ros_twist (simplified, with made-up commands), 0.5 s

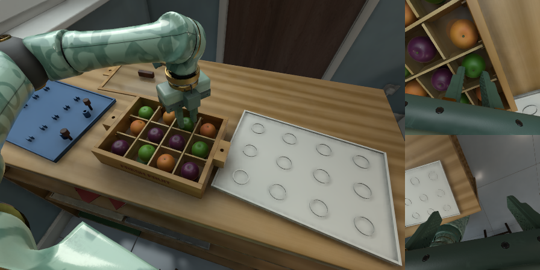R 542 -384 303, 0 0 -100, 0 -100 0, 110. L 479 219 59, 0 0 -100, 84 -54 0, 26. Base. Head 26 52. Camera 189 33 440, 55 27 -79, 44 -90 0

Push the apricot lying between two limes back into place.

right_twist: {linear: {x: 0.000, y: 0.000, z: 0.000}, angular: {x: 0.00, y: 0.00, z: 0.00}}
right_gripper: {position: 0.110}
left_twist: {linear: {x: -0.006, y: 0.042, z: 0.055}, angular: {x: 0.00, y: 0.00, z: -0.06}}
left_gripper: {position: 0.056}
cmd_vel: {linear: {x: 0.000, y: 0.000}, angular: {z: 0.000}}
head: {pan: 0.00, tilt: 0.00}
